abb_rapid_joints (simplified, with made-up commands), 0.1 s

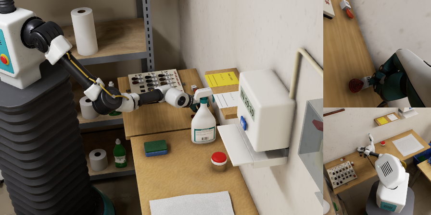R joints 4 42 68 41 -23 -16, 467 -597 855, 25 -26 -93, 96 -1 26, 0, tips 10 42 122, 21 46 124, 7 44 68, -10 41 61, -22 39 55. Torso joints 454. Base. Camera -986 -1447 2092, 65 49 -58, 57 -82 -5
MoveAbsJ [3.8,41.7,67.9,41.2,-23.2,-16.4], v10, fine, tool0;
g_MoveTo 0.0;
Set_thumb [9.5,42.4,121.5];
Set_index [20.5,46.3,124.2];
Set_middle [6.5,44.0,68.2];
Set_ring [-10.1,41.1,60.9];
Set_little [-21.6,39.5,55.3];
Set_torso [453.6];
Set_base [0.0,0.0,0.0];

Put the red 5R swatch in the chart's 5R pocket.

MoveAbsJ [2.2,39.9,70.9,34.5,-23.9,-10.4], v300, fine, tool0;
Set_thumb [12.1,41.7,121.8];
Set_index [20.8,48.9,125.3];
Set_middle [6.5,44.2,68.8];
Set_ring [-10.2,41.1,61.3];
Set_little [-21.2,39.5,55.2];
